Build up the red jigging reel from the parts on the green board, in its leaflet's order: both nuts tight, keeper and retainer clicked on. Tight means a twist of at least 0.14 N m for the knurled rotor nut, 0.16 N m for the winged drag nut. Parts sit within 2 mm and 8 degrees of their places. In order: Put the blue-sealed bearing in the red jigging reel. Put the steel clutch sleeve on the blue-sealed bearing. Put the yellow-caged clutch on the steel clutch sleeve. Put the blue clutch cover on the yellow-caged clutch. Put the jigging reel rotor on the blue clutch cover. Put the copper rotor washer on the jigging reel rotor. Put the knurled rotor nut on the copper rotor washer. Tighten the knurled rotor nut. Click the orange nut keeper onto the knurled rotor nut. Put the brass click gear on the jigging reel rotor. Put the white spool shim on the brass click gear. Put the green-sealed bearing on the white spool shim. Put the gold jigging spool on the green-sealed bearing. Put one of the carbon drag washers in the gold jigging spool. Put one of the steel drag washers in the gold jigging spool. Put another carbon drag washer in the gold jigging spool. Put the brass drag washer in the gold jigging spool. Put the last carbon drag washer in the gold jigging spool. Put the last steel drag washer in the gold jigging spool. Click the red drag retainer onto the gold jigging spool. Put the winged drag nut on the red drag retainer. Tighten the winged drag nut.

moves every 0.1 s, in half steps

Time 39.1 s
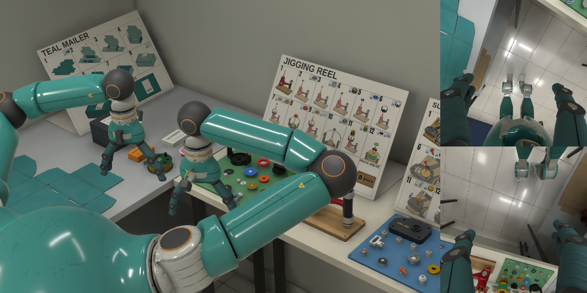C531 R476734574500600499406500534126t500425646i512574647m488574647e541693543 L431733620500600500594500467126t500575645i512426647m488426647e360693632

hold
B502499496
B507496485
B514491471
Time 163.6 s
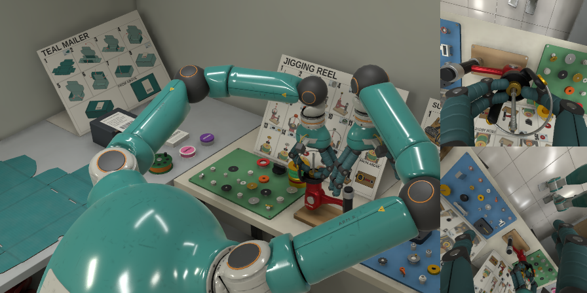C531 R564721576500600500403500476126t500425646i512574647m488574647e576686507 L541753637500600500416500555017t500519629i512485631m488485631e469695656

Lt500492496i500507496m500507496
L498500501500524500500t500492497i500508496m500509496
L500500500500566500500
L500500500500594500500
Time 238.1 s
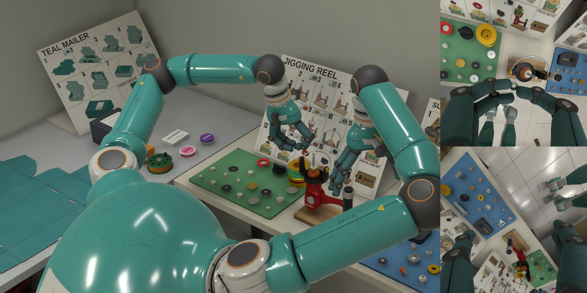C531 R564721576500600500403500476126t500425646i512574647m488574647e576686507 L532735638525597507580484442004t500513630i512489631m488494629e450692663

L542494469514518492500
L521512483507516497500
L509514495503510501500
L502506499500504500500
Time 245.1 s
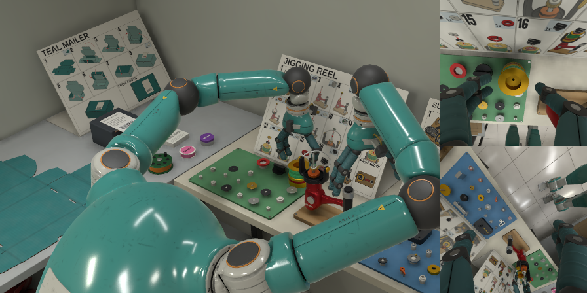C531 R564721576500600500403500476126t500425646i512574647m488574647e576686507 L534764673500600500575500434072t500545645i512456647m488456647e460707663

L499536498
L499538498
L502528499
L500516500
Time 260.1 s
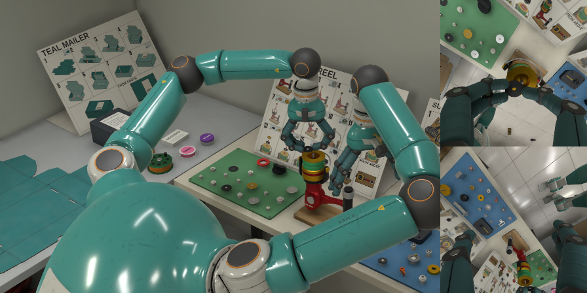C531 R564721576500600500403500476126t500425646i512574647m488574647e576686507 L537735636500600500598500482019t500521629i512485631m488485631e466688655

L522502479500466500500
L516502485500468500500
L508502493500480500500
hold
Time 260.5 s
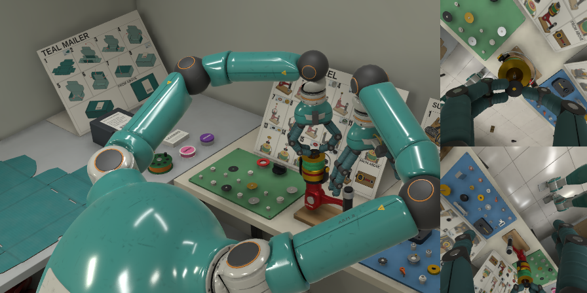C531 R564721576500600500403500476126t500425646i512574647m488574647e576686507 L541735633500600500600500504019t500521629i512485631m488485631e470688652

hold
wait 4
L500506511
L500512522
L498516518500498500500
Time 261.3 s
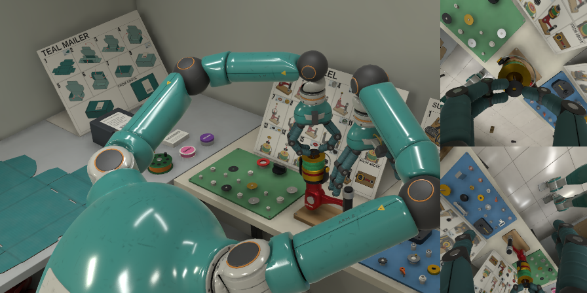C531 R564721576500600500403500476126t500425646i512574647m488574647e576686507 L541736635500600500600500504019t500521629i512485631m488485631e469689653

L499514509
L501512502
L500510500
L500506500
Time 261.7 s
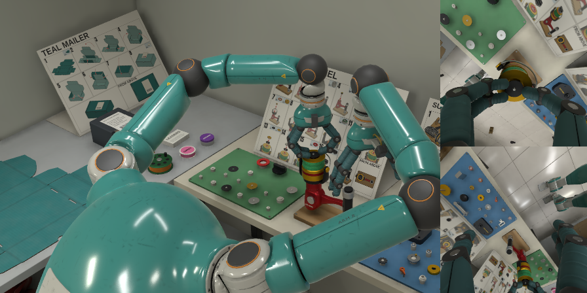C531 R564721576500600500403500476126t500425646i512574647m488574647e576686507 L541739636500600500600500505019t500521629i512485631m488485631e469690654

hold
hold
Lt500497499i500503498m500502499
Lt500499500i500501500m500501500
Lt500501500i500499500m500499500
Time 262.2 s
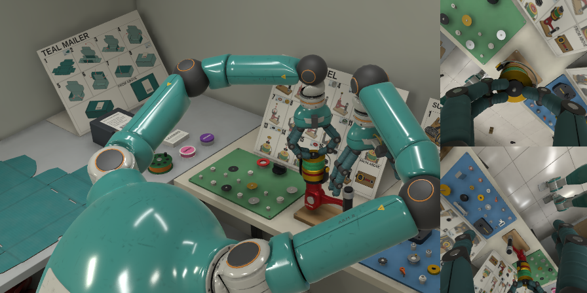C531 R564721576500600500403500476126t500425646i512574647m488574647e576686507 L541739637500600500600500505019t500521630i512485631m488485631e469690654

Lt500502500i500497500m500497500
Lt500504500i500496500m500496500
Lt500505500i500493500m500493500
Lt500505500i500491500m500492500
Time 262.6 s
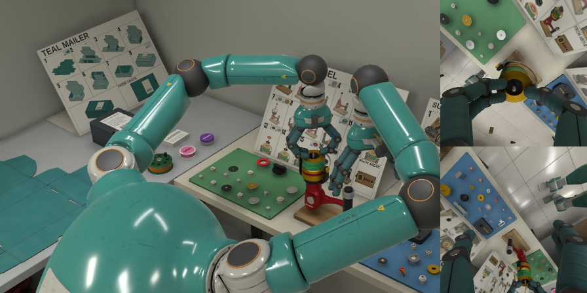C531 R564721576500600500403500476126t500425646i512574647m488574647e576686507 L541739637500600500600500505026t500525630i512481631m488481631e469690654

Lt500502500i500493500
hold
hold
hold
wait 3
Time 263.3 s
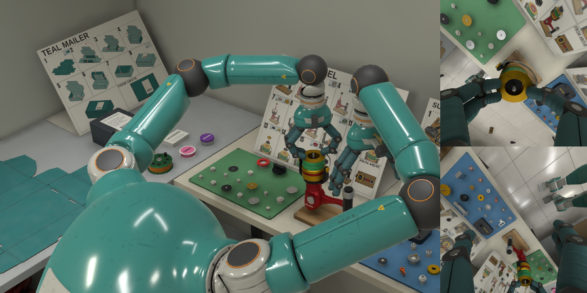C531 R564721576500600500403500476126t500425646i512574647m488574647e576686507 L541739637500600500600500505035t500527630i512474631m488475631e469690654

L498482501t500501500i500499500m500498500
L493464503
L466466513t500501500
L437482525
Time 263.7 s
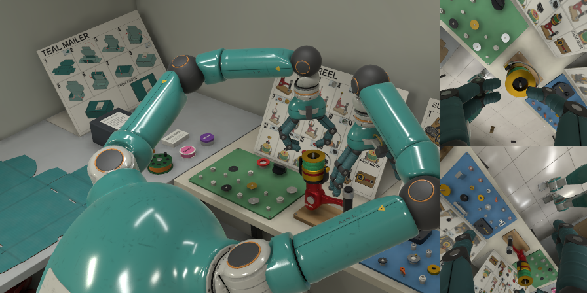C531 R564721576500600500403500476126t500425646i512574647m488574647e576686507 L536734638500600500600500505037t500528630i512473631m488473631e466688655

L416504532e416492539
L409522535e408502540
L412536532
L417550530
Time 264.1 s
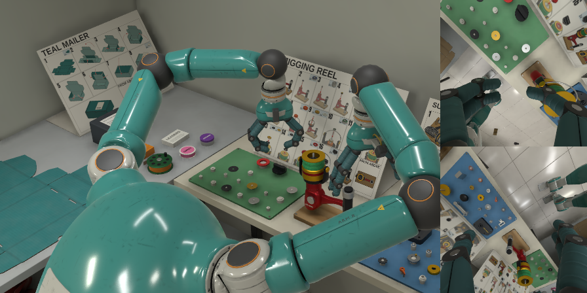C531 R564721576500600500403500476126t500425646i512574647m488574647e576686507 L516739645500600500600500505037t500528630i512473631m488473631e447688663

L427566528
L438578524
L455588517
L468594510
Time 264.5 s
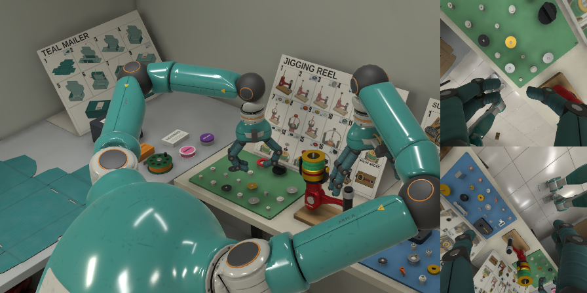C531 R564721576500600500403500476126t500425646i512574647m488574647e576686507 L505755650500600500600500505037t500528630i512473631m488473631e433695668

L481590505e486528508
L491582504e496524506
L496564501e500518504
L500544500
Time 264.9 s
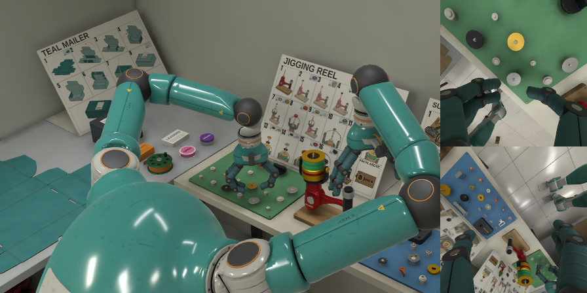C531 R564721576500600500403500476126t500425646i512574647m488574647e576686507 L502772651500600500600500505037t500528630i512473631m488473631e431701669

L500522500
L500506500499500498500
hold
hold
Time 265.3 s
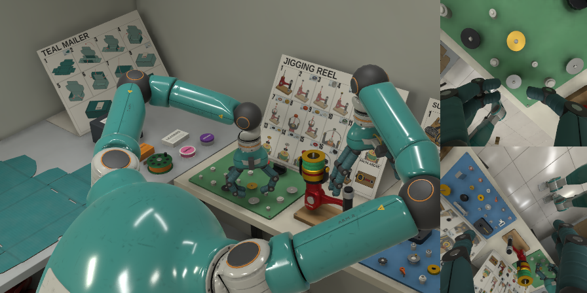C531 R564721576500600500403500476126t500425646i512574647m488574647e576686507 L502775651500600500600500505037t500528630i512473631m488473631e431702669

hold
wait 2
L500514500
L500530500
L500532500
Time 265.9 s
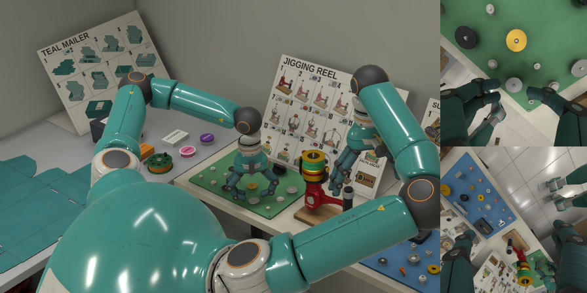C531 R564721576500600500403500476126t500425646i512574647m488574647e576686507 L502778651500600500600500505037t500528630i512473631m488473631e432703669

L502524499
L500512500
L500504500
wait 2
Lt500494500i500506500m500505500
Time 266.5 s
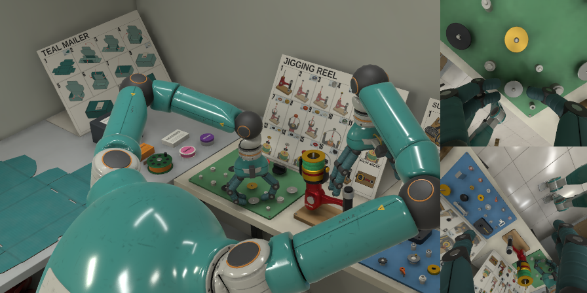C531 R564721576500600500403500476126t500425646i512574647m488574647e576686507 L502782651500600500600500505037t500528630i512473631m488473631e432705670

hold
Li500506500m500505500
Li500506500m500505500
Lt500499500i500506500m500505500
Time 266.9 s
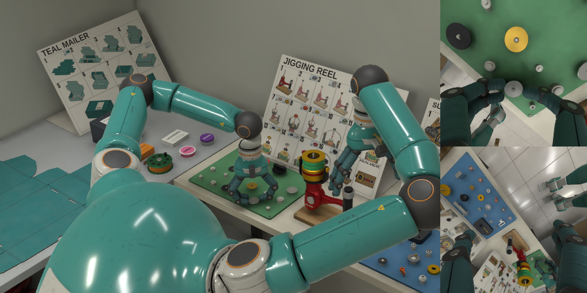C531 R564721576500600500403500476126t500425646i512574647m488574647e576686507 L502782651500600500600500505024t500522630i512481631m488479631e432705670

Lt500498500i500506500m500505500
Lt500497500i500506500m500505500
Lt500501500i500501500m500505500
Li500500499m500505500
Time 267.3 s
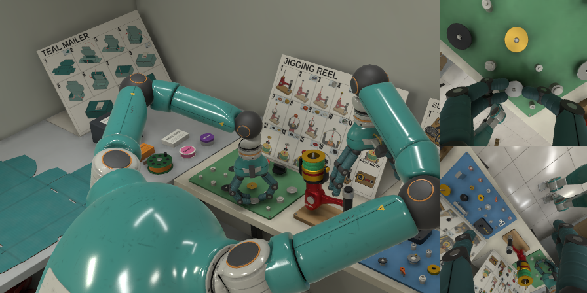C531 R564721576500600500403500476126t500425646i512574647m488574647e576686507 L502782651500600500600500505020t500521630i512485632m488484631e432705670

Lt500498499i500503499m500501499
Lt500496498i500504498m500502498
hold
hold
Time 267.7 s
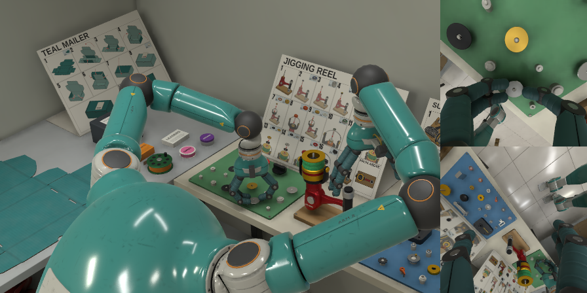C531 R564721576500600500403500476126t500425646i512574647m488574647e576686507 L502782651500600500600500505019t500521630i512485631m488484631e432705670

Lt500497499i500503499
hold
hold
L500492500t500496498
L500482500
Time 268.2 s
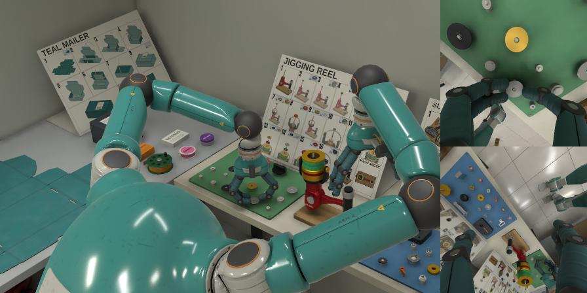C531 R564721576500600500403500476126t500425646i512574647m488574647e576686507 L502781651500600500600500505019t500521630i512485631m488484631e432705670

L502470499
L502458499501500502500i500504498
L506436498
L511420496
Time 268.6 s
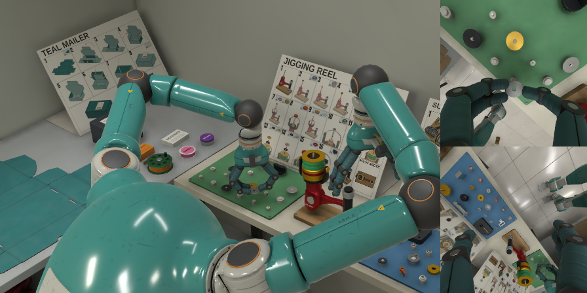C531 R564721576500600500403500476126t500425646i512574647m488574647e576686507 L503773651500600500600500505019t500521630i512485631m488484631e432701669

L521410492
L529406487e525460488
L542410482
L553418477
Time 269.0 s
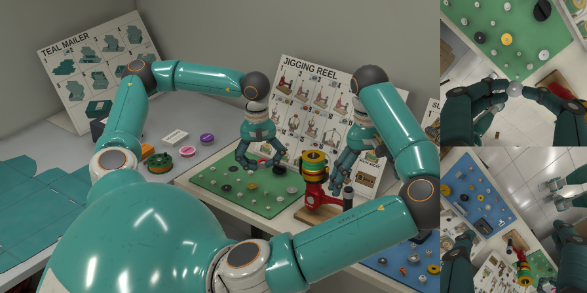C531 R564721576500600500403500476126t500425646i512574647m488574647e576686507 L509751648500600500600500505019t500521630i512485631m488485631e437693667

L564428471
L572438466
L580448463
L584458461
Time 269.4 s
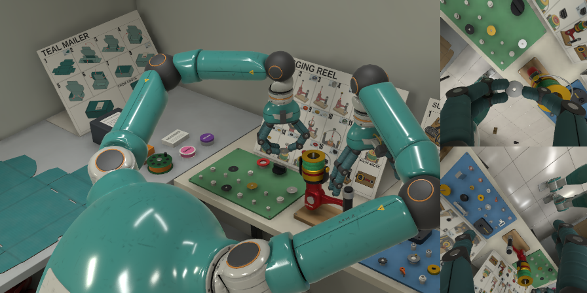C531 R564721576500600500403500476126t500425646i512574647m488574647e576686507 L522738642500600500600500505019t500521630i512485631m488485630e454688661

L580470463
L571482466e569484456
L549504477e545498472
L527518487e522510489
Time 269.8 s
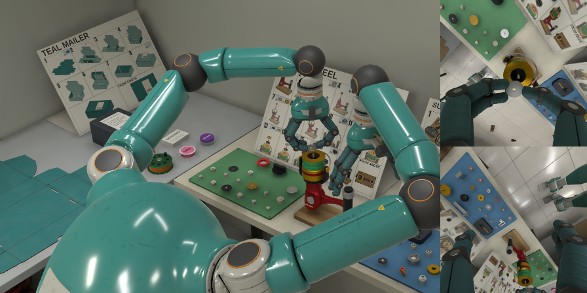C531 R564721576500600500403500476126t500425646i512574647m488574647e576686507 L539732634499600500600501505019t500521630i512485631m488485630e469686652

L510518498e508510499
L503506501
hold
hold
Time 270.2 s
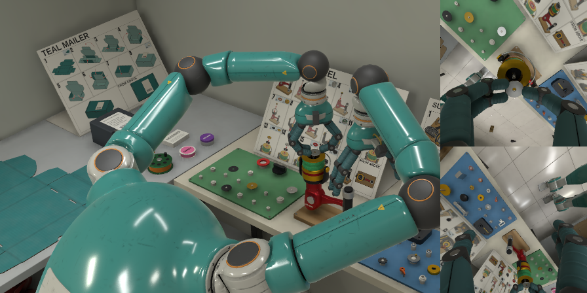C531 R564721577500600500403500476126t500425646i512574647m488574647e576686507 L541735633500600500600500505019t500521630i512485631m488485630e470688652

hold
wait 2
L498506511
L497512520
L498514518
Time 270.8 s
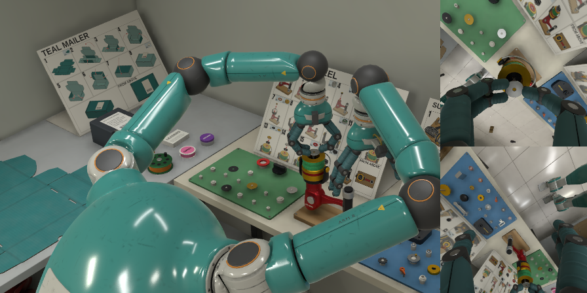C531 R564721576500600500403500476126t500425646i512574647m488574647e576686507 L541737635500600500600500505019t500521630i512485631m488485630e469688653

L499514509
L499512503
L500510500
L500506500
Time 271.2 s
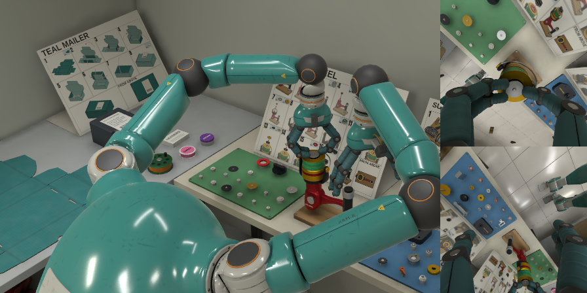C531 R564721576500600500403500476126t500425646i512574647m488574647e576686507 L541739637500600500600500505019t500521630i512486631m488485630e469690654

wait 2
Lt500497499i500503499m500501500
Lt500499500i500501500
Lt500501500i500499500m500499500
Lt500503500i500498500m500498500
Lt500504500i500496500m500496500
